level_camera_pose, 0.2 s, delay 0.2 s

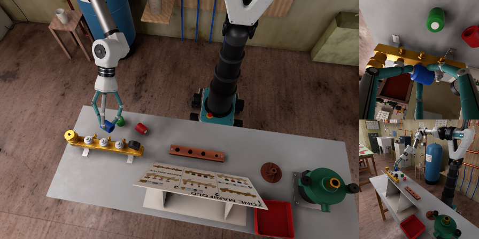R -310 817 389, -16 77 -62, 90 -15 -42, 36, tips 0 -20 198, 21 13 199, -23 15 199. Base. Camera 947, -1 89 45, 100 2 0
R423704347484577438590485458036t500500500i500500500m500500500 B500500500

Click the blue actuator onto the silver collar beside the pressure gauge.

R425702344486569429599504484021t500519494i462485485m538484485
